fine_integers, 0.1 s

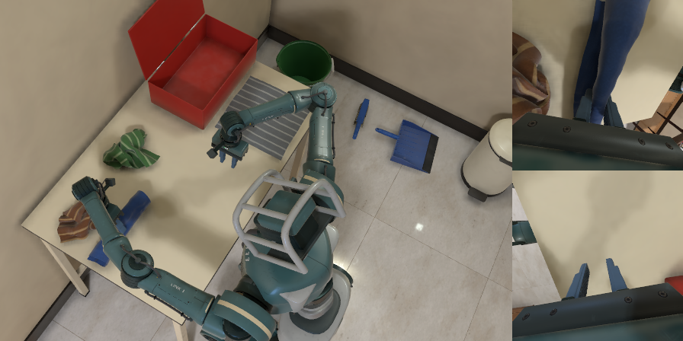R 366 -253 89, -2 9 -100, 100 2 -2, 32. L 547 117 44, -41 0 -91, -91 0 41, 19. Base. Camera -71 557 1758, 18 -44 -88, -87 -50 7
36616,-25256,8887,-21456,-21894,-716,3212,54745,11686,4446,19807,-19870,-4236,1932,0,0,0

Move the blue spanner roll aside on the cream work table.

36602,-25256,8897,-21458,-21895,-719,3212,54688,11717,4247,19810,-19866,-4238,989,1,9,0
